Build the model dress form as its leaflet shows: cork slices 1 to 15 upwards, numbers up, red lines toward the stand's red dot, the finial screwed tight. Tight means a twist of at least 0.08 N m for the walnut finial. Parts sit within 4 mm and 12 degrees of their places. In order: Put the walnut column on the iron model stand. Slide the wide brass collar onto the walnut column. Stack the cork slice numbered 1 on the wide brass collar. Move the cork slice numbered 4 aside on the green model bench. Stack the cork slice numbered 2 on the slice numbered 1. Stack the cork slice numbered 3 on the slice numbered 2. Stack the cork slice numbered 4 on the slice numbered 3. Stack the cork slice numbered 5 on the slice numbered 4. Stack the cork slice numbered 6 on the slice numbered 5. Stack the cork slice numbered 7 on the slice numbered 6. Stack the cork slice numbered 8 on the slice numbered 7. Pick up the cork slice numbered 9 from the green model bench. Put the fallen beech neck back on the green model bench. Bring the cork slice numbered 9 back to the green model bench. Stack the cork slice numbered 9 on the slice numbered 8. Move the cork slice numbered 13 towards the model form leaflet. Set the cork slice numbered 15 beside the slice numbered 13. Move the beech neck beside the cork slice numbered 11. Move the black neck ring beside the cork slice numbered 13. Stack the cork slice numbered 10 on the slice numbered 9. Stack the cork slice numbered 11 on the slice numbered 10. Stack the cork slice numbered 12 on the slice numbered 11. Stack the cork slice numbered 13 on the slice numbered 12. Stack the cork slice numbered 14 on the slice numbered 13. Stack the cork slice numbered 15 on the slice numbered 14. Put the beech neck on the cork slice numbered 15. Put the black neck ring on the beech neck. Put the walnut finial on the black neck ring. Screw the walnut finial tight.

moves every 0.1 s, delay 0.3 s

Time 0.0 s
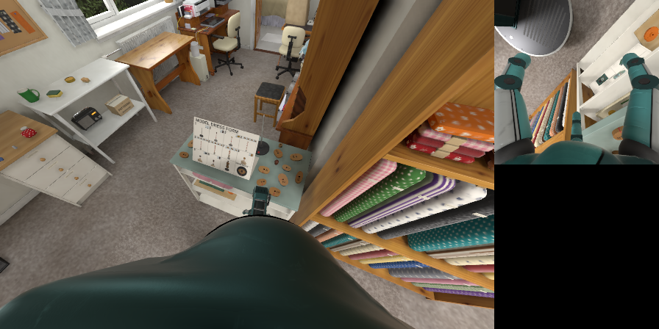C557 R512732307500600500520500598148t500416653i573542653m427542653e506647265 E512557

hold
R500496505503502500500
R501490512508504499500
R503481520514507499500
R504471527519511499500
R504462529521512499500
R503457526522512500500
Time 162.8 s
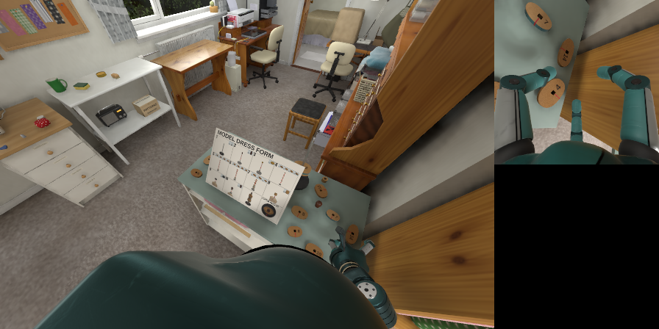C552 R595666278566564540571464440074t500455652i539523652m461523653e510651243 E532552

hold
R500502500
hold
hold
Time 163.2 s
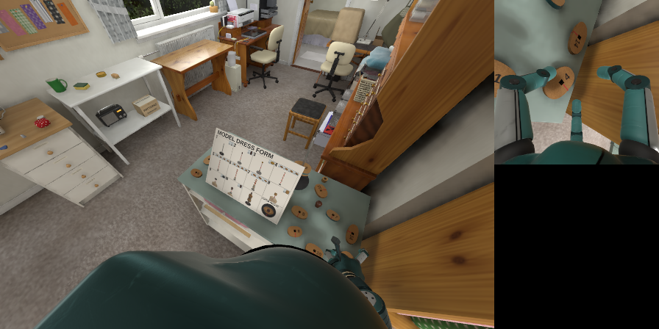C552 R594672275564567539574463443074t500455652i539523652m461523653e509651243 E532552

hold
R504507502500499500500
R507514504
R508517504
R508517504
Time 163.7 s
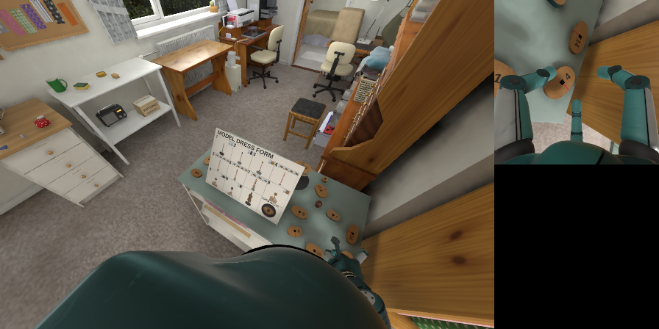C552 R594673275564567539573463443074t500455652i539523652m461523653e509651243 E532552

R506514504
R504509503
R503506502
R502504501
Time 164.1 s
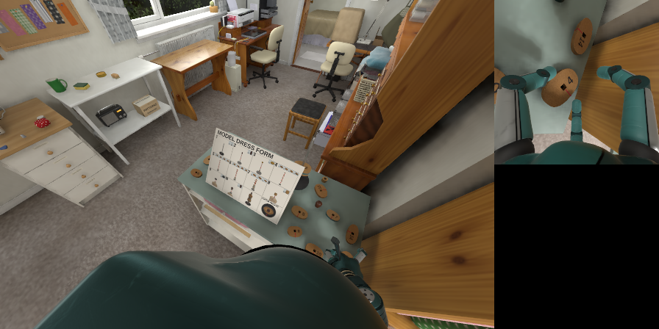C552 R597679276563567539574463444074t500455652i539523652m461523653e510651243 E532552

hold
hold
Rt500502500i498499500m503499500
Rt500508500i493496500m507496500
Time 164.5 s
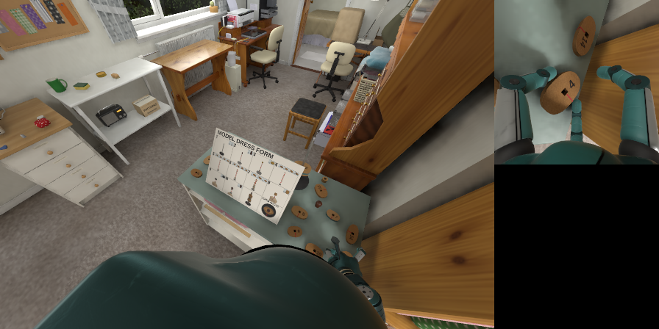C552 R599682277563567539574463444073t500455652i539523652m461523653e511651243 E532552

Rt500502500i499499500m501499500
Rt500504500i494497499m506497499
Rt500505499i494496498m507496498
R500496500i494496499
R500492500t500505499i496498500
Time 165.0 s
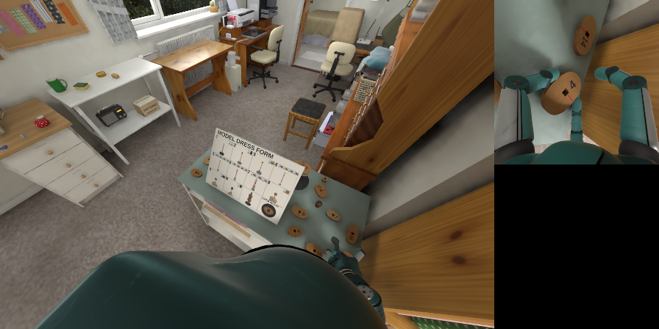C552 R599682277563567539574463444064t500460652i535520652m465520653e511651243 E532552

R500486500m505497499
R500483500
R500482500
R500483500
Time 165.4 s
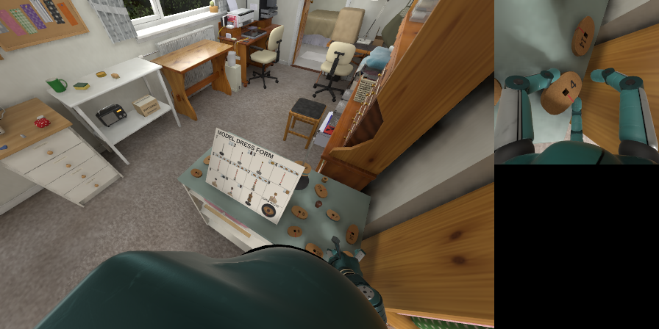C552 R599681277563567539574463444057t500461652i529517651m467519652e511651243 E532552

R500487500
R500492500
R500496500
hold
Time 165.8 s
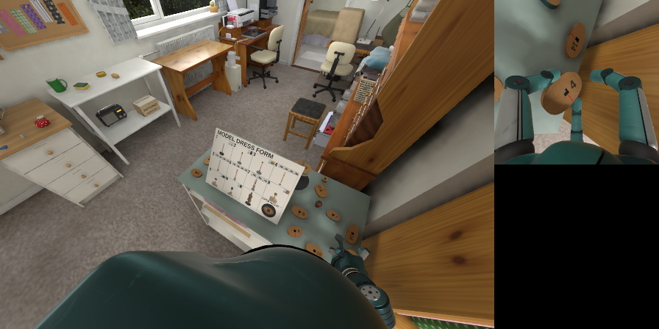C552 R599674277563567539574463444057t500462652i529517651m467519652e513651243 E532552

hold
hold
R498497512501498501500
R495493525502496502500
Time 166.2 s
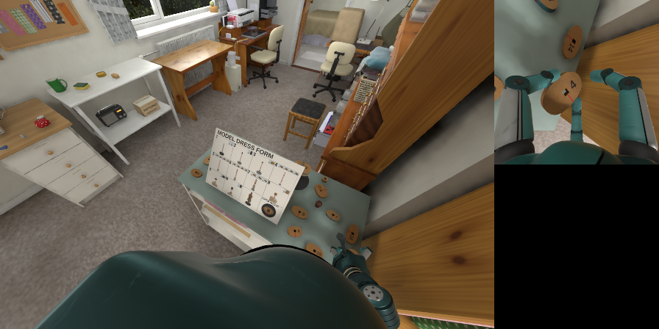C552 R599671277563567539574463444057t500462652i529517651m467519652e514650243 E532552

R492488539503495503500
R490485548504495504500
R490480552503495504500
R492476551502496502500
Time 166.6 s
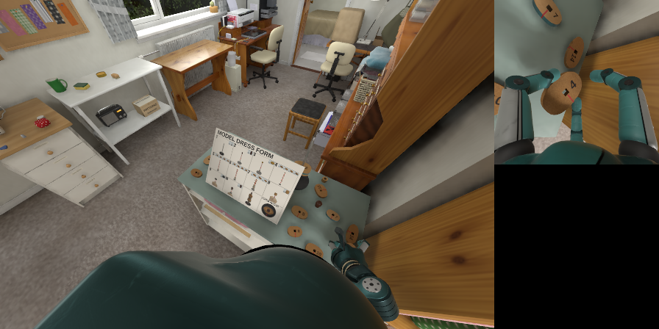C552 R597669287560567544577466446057t500462652i529516651m467519652e516650244 E532552

R497471550501499499500
R502467547501502498500
R506463544500505496500
R508460541500508494500
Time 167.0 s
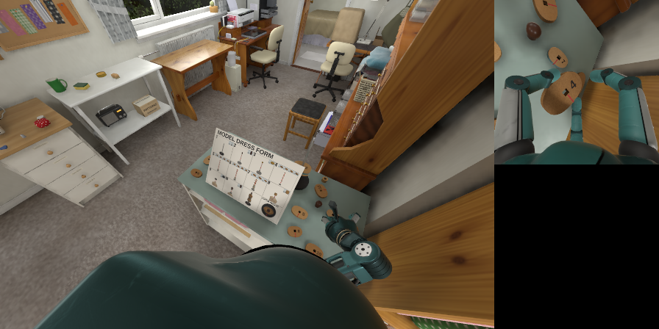C552 R594660306555568548581470449056t500462652i529516651m467519652e522649248 E532552

R509457538501511494500
R509455536502514494500
R506454534503516495500
R503452533503518496500
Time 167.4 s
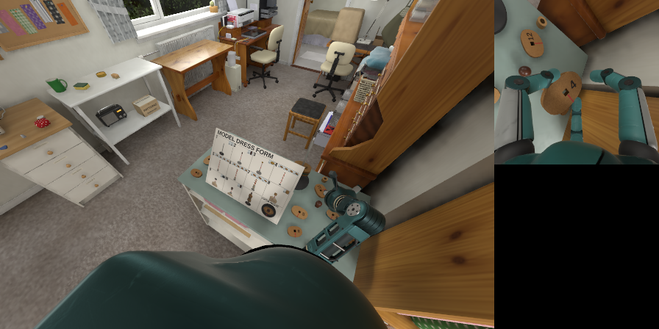C552 R597644325564564542573465442056t500462652i529516651m467519652e532645259 E532552

R498452532504521497500
R491453532505524499500
R480456532505526502500
R469461531505527504500
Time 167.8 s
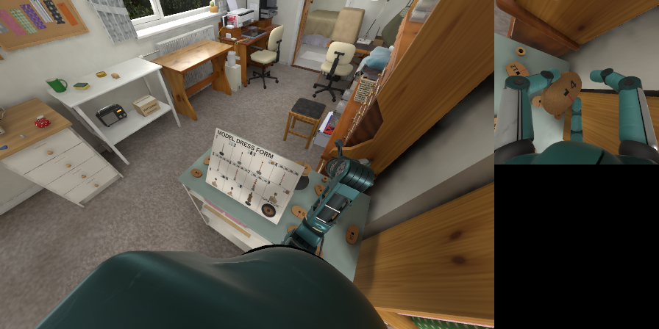C552 R599624339577558526554463424056t500462652i529516651m467519652e538637277 E532552

R459470527503526506500
R452478524501524507500
R448487521499522507500
R448494517497520506500
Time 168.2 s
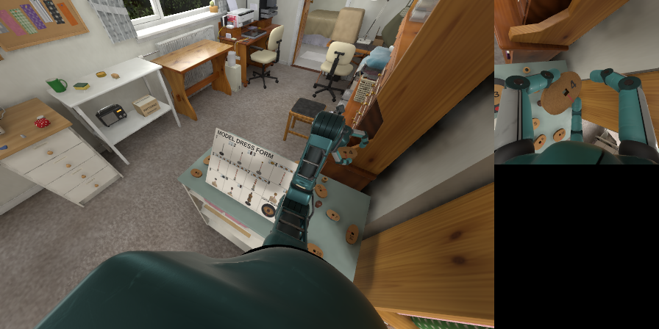C552 R590606352579561499522470407056t500462652i529516651m467519652e534623300 E532552

R456499513496515505500
R466503510496510504500
R481504506497506502500
R492503504498503501500
